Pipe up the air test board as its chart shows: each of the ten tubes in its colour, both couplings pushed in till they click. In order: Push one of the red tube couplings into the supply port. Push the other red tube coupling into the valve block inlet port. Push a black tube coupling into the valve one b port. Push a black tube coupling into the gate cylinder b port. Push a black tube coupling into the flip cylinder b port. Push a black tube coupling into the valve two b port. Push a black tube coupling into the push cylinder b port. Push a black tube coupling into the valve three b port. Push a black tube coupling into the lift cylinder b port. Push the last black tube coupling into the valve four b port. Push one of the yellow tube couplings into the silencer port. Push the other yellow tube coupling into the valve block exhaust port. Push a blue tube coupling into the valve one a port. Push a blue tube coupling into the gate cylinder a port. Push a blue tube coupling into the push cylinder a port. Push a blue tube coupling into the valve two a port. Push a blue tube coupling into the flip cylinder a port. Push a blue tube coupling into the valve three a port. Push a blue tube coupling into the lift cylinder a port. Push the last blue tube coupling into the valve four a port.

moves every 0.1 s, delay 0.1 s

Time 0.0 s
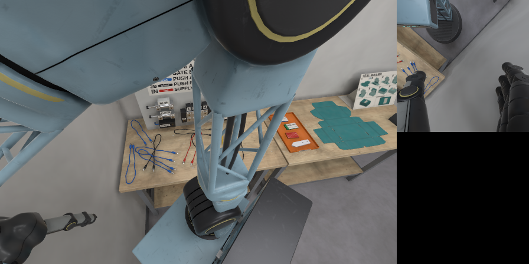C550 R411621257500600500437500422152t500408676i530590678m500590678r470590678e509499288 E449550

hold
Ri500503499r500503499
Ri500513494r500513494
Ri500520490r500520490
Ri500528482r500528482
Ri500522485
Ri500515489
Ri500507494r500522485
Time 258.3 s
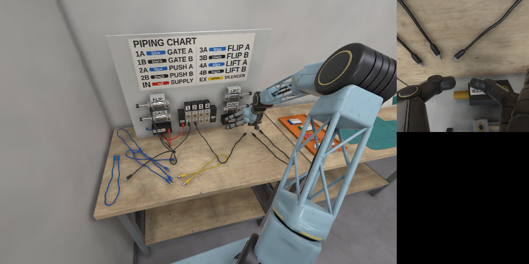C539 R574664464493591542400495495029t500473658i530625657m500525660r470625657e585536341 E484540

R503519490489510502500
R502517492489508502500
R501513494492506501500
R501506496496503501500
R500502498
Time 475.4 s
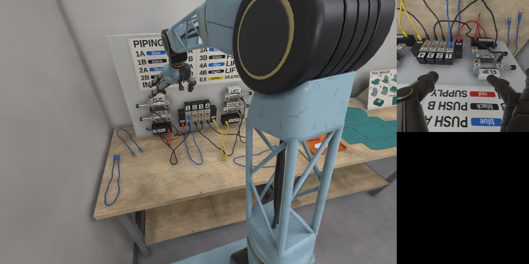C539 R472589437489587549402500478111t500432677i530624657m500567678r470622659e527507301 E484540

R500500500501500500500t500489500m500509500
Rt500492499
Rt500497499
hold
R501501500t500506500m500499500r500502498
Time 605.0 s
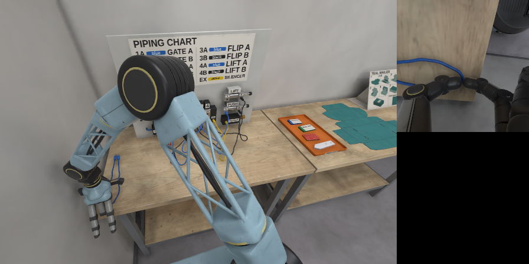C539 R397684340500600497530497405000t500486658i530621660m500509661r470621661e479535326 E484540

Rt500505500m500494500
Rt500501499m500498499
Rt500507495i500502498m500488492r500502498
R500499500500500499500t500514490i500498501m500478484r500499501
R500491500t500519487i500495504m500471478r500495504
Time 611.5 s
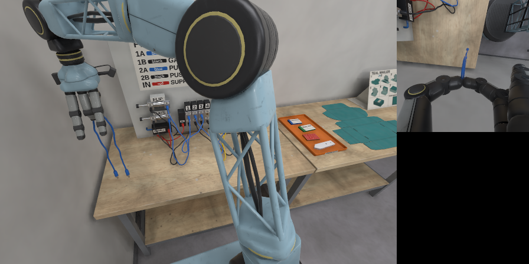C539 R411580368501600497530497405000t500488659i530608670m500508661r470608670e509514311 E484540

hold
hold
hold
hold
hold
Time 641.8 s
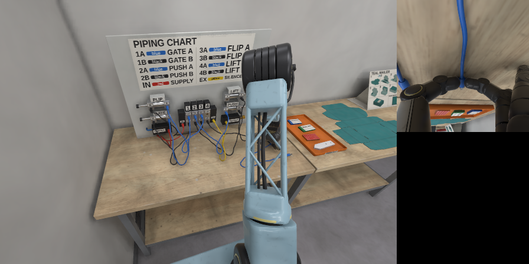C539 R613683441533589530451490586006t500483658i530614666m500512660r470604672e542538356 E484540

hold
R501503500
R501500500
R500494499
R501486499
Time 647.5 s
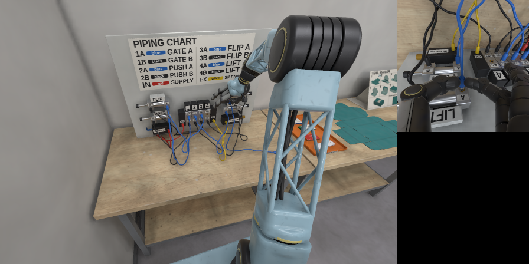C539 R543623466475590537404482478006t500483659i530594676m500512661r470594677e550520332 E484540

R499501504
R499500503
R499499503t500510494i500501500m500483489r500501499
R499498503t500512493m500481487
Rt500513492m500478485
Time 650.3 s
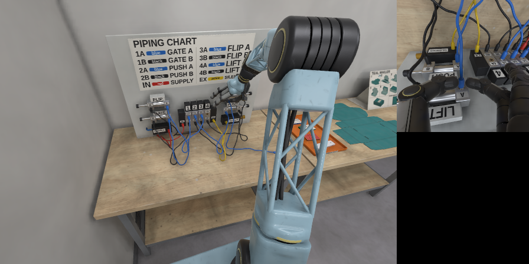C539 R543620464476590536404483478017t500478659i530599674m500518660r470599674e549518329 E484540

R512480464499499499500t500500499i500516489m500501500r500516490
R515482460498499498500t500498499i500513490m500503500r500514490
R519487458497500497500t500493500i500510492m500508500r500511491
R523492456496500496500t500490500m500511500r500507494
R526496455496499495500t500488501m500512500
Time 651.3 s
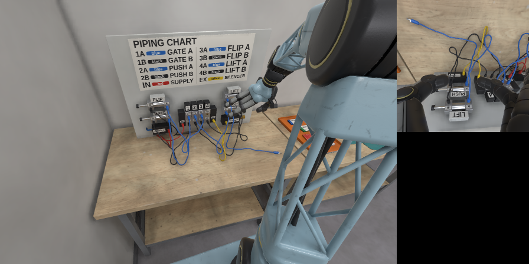C539 R566610418487595529403494478058t500458666i530624657m500540669r470624657e546505291 E484540

R524498461496500495500t500498501
R520499468496500496500t500500499
R514500477497500497500
R509500486498500498500
R504500493
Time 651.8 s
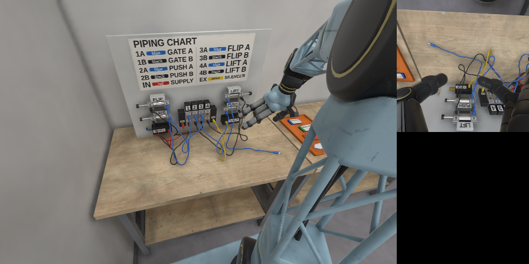C539 R576610401494597525402499478060t500457667i530625657m500540669r470624657e544503281 E484540

hold
hold
hold
R504503502499505500500t500502498m500498498
R508508504499510500500t500505492m500495492
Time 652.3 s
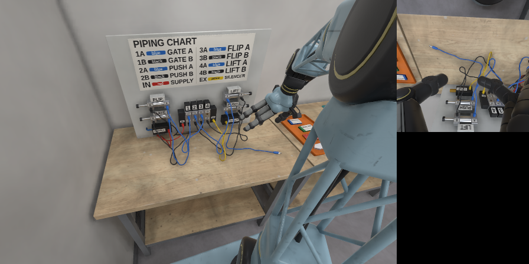C539 R577610400494597524402500479059t500457667i530625657m500540669r470624657e544504282 E484540

R514515508499518500500t500508491m500492491
R520520510499526500500t500510493m500490493
R525525512499532501500m500490498
R528527513499536501500t500505499m500495499
R529529514499537500500t500503501m500495500
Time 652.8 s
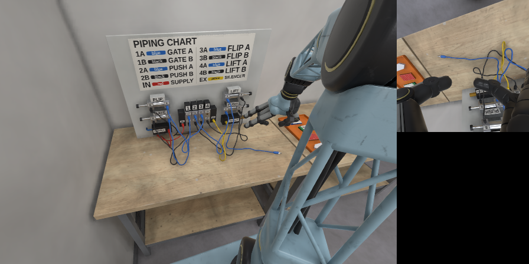C539 R588620405503598522403498524036t500469657i530625657m500528660r470624657e548506294 E484540

R529529514500538500500t500503501m500496500
R529529515500539501500t500505501
R531530515500540501500t500505499i500499501m500497498r500499501
R533532517500541501500t500501500i500501500m500499500r500501500
R533533517501542501500t500500499i500499501m500496499r500500501
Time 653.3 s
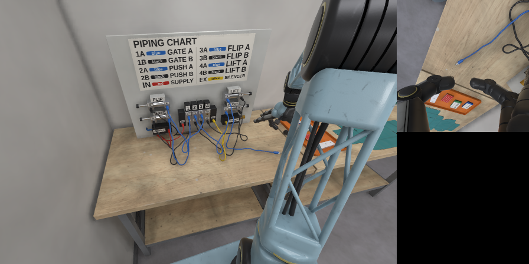C539 R604636413514598513445497584026t500474657i530624657m500523659r470624657e552513316 E484540

R532535516501540501500t500504498i500495504m500490496r500494505
R528536513501535500500t500501501i500499500m500501501r500499500
R522537511501528500500i500504496r500502498e501523541
R514534507501519500500i500503497r500508493
R509528504501510499500m500503501
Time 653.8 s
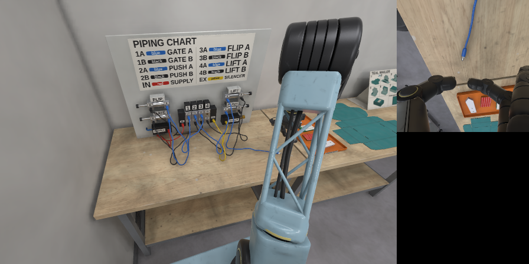C539 R619656420517599503508496600023t500475658i530620661m500522660r470620661e554525339 E484540

R504520501501504499500i500503497r500504496
R500511500i500503497r500501499
R499505500
hold
Ri500505496
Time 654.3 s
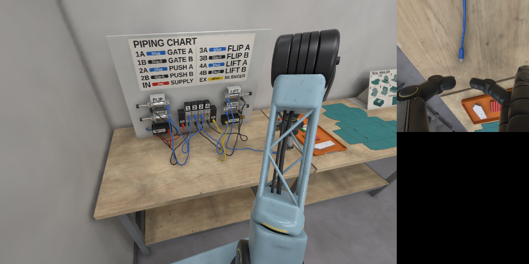C539 R621664421518598503514495599025t500474658i530616665m500523660r470625656e555528342 E484540

Ri500506495
hold
Ri500505496
R497503500500500499500i500505496
R493508500501500498500i500505496
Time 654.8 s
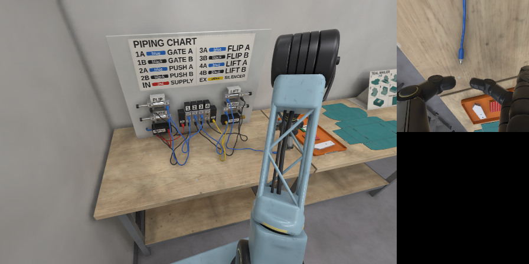C539 R621664421518598503514495599025t500474658i530620661m500523660r470625656e554528343 E484540

R487514501501500496500i500503497
R483519500501501494500
R483518501502501495500i500502498
R487513500502501496500
R495506499
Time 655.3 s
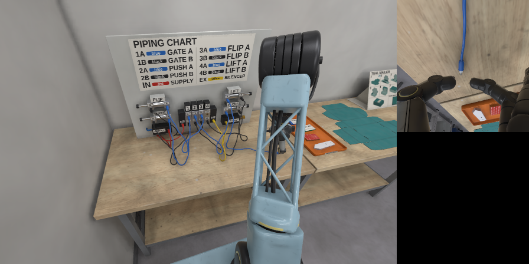C539 R614672421525597505514491599025t500474658i530624657m500523660r470625656e546529346 E484540

hold
R500500501
hold
hold
hold
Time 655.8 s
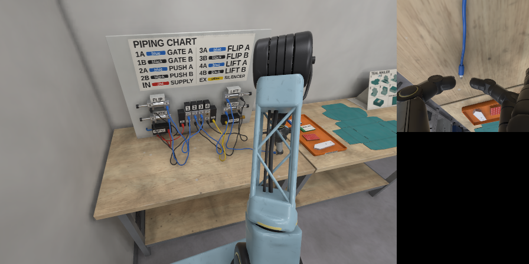C539 R613673421526596505515490598025t500474658i530625657m500523660r470625656e545530346 E484540

R499506500499500495500
R499512500498500490500
R497517500498500487500
R498519499498500487500
R499515499499500491500
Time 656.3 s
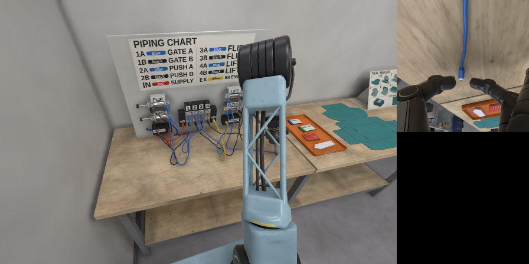C539 R612679421539592503514491599025t500474658i530625657m500523660r470625656e532537354 E484540

R499509500
R501505500500500498500
R500505500
hold
hold
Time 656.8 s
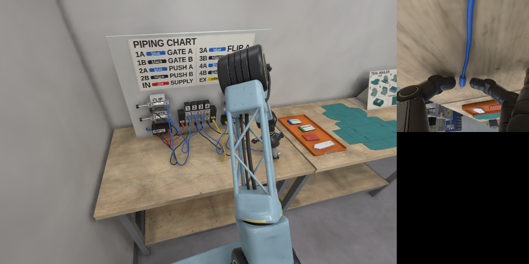C539 R612683421545589503513491599025t500474658i530625657m500523660r470625656e528540357 E484540

hold
Rt500502500m500498500
Rt500505500m500495500
R500501500m500495500
R500501500t500504500m500495500
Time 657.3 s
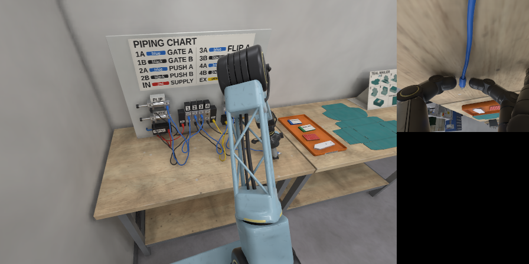C539 R612683421545589503513491599019t500478658i530625657m500520660r470625656e528540357 E484540

Rt500504500m500495500
Rm500495500
Rt500504500m500495500
Rt500504500m500495500
Rt500504499m500498500
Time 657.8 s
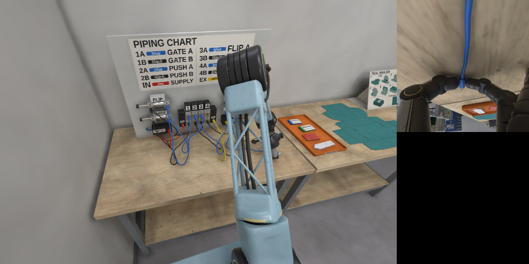C539 R612683421545589503513491599008t500482659i530625657m500514661r470625656e528540357 E484540

Rt500502498i500499501m500494497r500498501
Rt500508494i500494505m500484490r500495504
Rt500514490i500493506m500476483r500493506
Rt500516490i500493506m500474482r500492506
Ri500492506m500475483r500492506
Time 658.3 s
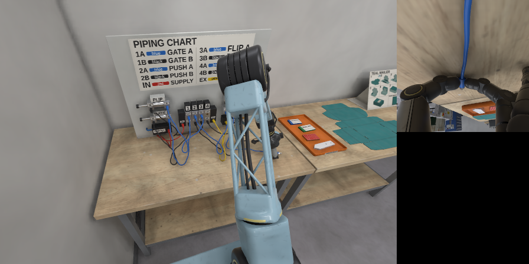C539 R612683421545589503513491599006t500483658i530619662m500513660r470619662e528540357 E484540

R500501500t500513493i500492506m500479488r500492506
R500502499t500511493i500492506m500481489r500492505
R500503499t500513492i500492505m500479487r500492505
Rt500515491i500492505m500476484r500492505
Rt500516490i500492505m500474482r500492505
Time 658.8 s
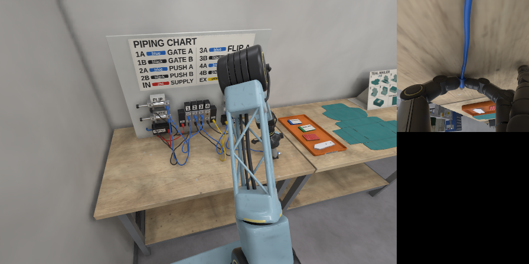C539 R612683422545589504513489599006t500483658i530614665m500512660r470607670e528540357 E484540

Rt500517489i500492505m500473481r500492505
Ri500492505r500491504
hold
hold
R500502499
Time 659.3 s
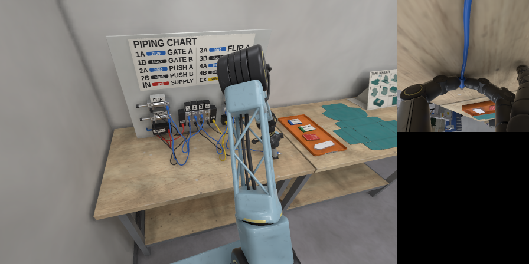C539 R612683422545589504513489599006t500483658i530613666m500512660r470595676e528540357 E484540

R500500499i500492505r500499501
R500493499
R500483499
R499472499499498500500t500516490i500492505m500475483
R497463499500495500500t500513492i500492505m500480487r500497501
R493455498501490500500t500509495i500491504m500485491r500495502
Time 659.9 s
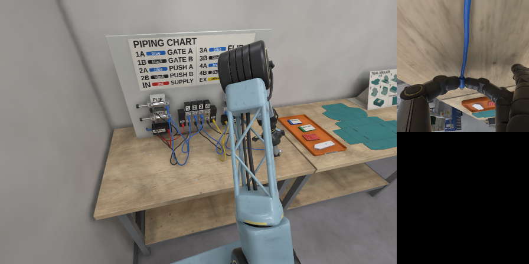C539 R612674421545589504511490599006t500483658i530603672m500512661r470594676e528533349 E484540

R488452496502484501500i500493504r500498501
R483453494502478501500i500495502e505464446
R481456493503474501500t500511493i500497501m500482488r500502499e504468445
R480458494503473502500t500513492m500479486r500502499e510471444
R482460494503474503500t500515491m500477484r500502499e517475445
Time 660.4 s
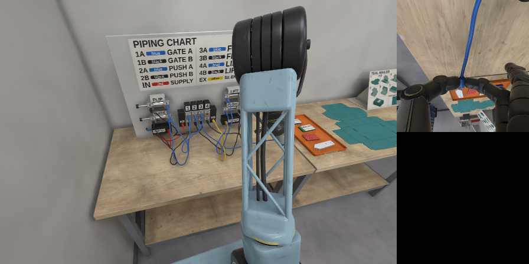C539 R603649419538589525473485595006t500483658i530594677m500512661r470592677e532514320 E484540

R483462495503475503500t500516490i500501500m500474482e523479447
R481465496503476503500t500517489m500473481e524483452
R481467495502477503500
R478470496502477504500m500473480
R470474497502477504500
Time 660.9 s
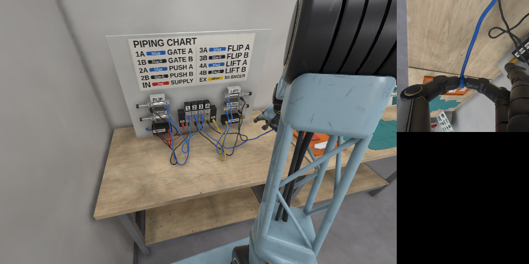C539 R593629416518589543434479572006t500483659i530595677m500512661r470594677e542506295 E484540

R463479498501476504500
R454487499501476504500
R449492500501476505500
R447495499500476505500
R446495500500476505500
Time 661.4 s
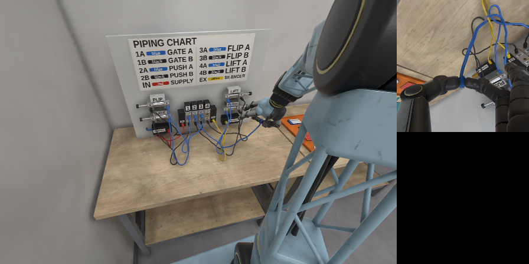C539 R569620415493588547411473536006t500483659i530595677m500512661r470594677e543504286 E484540

R445496500500476505500
R445496501499476505500
R446496501499476505500
R448497503499477505500
R451499508499480504500
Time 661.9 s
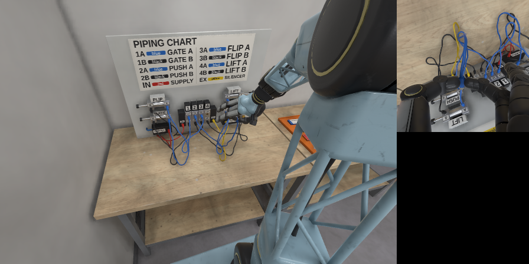C539 R539618415467587538406467494006t500483659i530595677m500512661r470594677e541504289 E484540

R458502517498484504500
R468507529498489503500
R478512538499493502500
R486519540
R492526536
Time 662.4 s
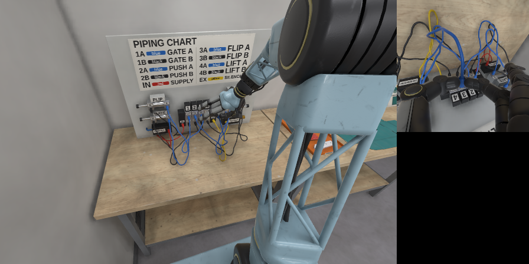C539 R521621428457586527411463474006t500483659i530595677m500512661r470594677e539510310 E484540

R495535527
R496540520
R497539517e498515531
R497534519
R495526523
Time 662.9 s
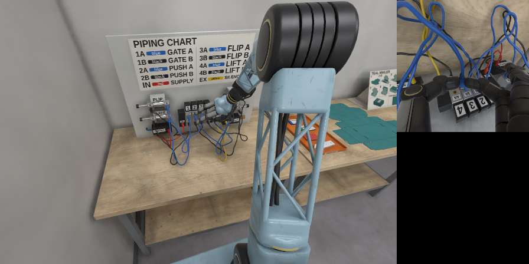C539 R518640441456586527411463474006t500483659i530595677m500512661r470594677e539518328 E484540

R495518525
R496511523
R497506519
R498503512
R499501505t500514492i500498501m500478485r500498501
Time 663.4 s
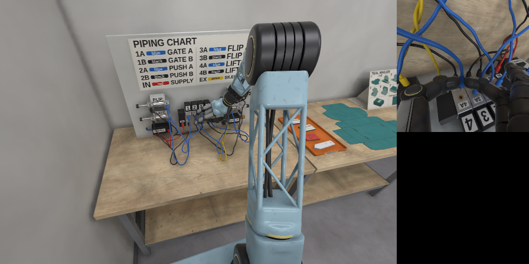C539 R515647453456586527411463474006t500483659i530595677m500512661r470594677e538524339 E484540

R499499502t500510494i500496502m500483489r500495502
Rt500508495i500497501m500486491r500497501
Ri500499500r500499500
Ri500501499r500502499
R501499500501500501500
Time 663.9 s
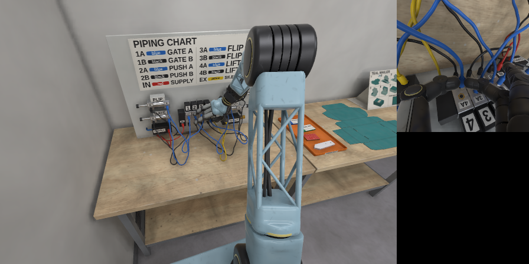C539 R515647454456586527411463474006t500483659i530591678m500512661r470591678e538524339 E484540

R501497503502500501500i500502499r500503499
R501495505504500502500
R501494506504500503500
R501495505503500502500
R500498505502500501500
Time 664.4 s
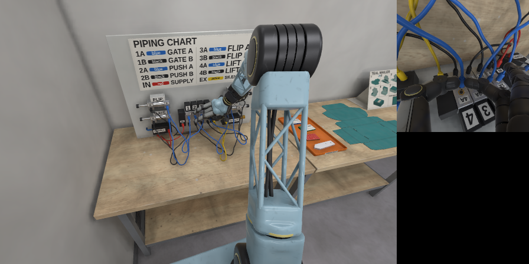C539 R516645457453583531412461472006t500483658i530593677m500512661r470594677e540524339 E484540

R498500504
hold
hold
hold
R499501501
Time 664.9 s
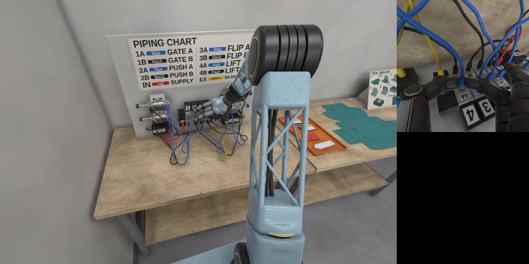C539 R515645458453582532412461471006t500483658i530593677m500512661r470594677e541524339 E484540

R498502503500499500500
R497502503
R498502503
R499501503
R499500504
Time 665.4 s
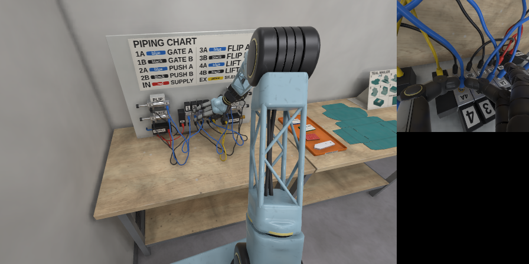C539 R514646459453582532413461471006t500483658i530593677m500512661r470594677e540525341 E484540

R499499505t500510494i500501499m500484489
R498499505t500511493m500481487
Rt500513492m500479485
R499499503t500515491i500501500m500476483
Rt500516490m500474481
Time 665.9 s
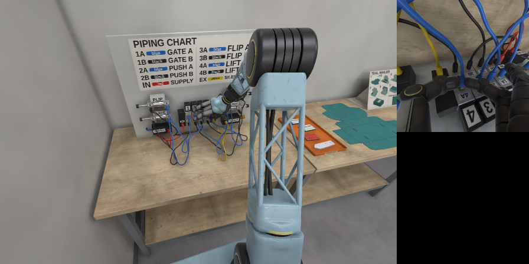C539 R514645461453582532413461471006t500483658i530594676m500512660r470594677e540526342 E484540

Rt500517489m500473480
hold
R499499503
R499499504t500513492m500479486
R499500503t500505498m500492496
R500500501500500500500t500499500m500500501
